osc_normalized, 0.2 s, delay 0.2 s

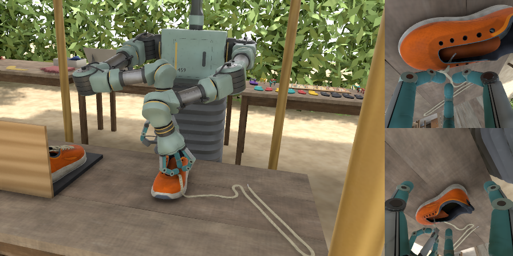R 372 -56 128, 6 6 -100, -31 95 4, 142, tips 0 -82 146, 71 41 147, -71 41 147. L 531 33 75, -20 31 -93, -96 -25 12, 14, tips 0 15 132, 13 -8 132, -13 -7 133. Base. Camera 1448 172 535, -94 -11 -32, -13 99 5

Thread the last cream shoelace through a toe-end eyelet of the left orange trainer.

[0.000, 0.000, 0.000, 0.000, 0.000, 0.000, -1.00, 0.000, 0.000, 0.000, 0.000, 0.000, 0.000, 0.000, 0.000, 0.000, 0.010, 0.031, 0.081, 0.000, 0.000, 0.000, 0.79, 0.000, 0.000, 0.000, 0.000, 0.000, 0.000, 0.000, 0.000, 0.000, 0.000, 0.000, 0.000]
